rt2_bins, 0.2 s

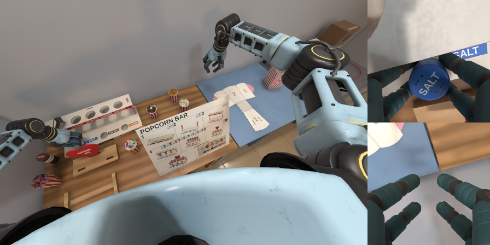R 648 -290 239, 26 -1 -97, 11 99 2, 17, tips 19 -17 131, 19 17 131, -19 17 131, -19 -17 131. L 458 494 64, 12 -1 -99, -5 -100 1, 20, tips 19 18 130, 19 -18 130, -19 -20 131, -19 20 131. Base. Head -13 62. Camera 117 -14 685, 46 -11 -88, -22 -97 0

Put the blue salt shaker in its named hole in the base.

0 128 128 128 128 128 128 214 128 128 128 128 128 128 128 128 128 128 128 128 128 129 138 128 128 128 159 128 137 128 128 119 129 128 119 128 128 136 128 128 128 128 128 128
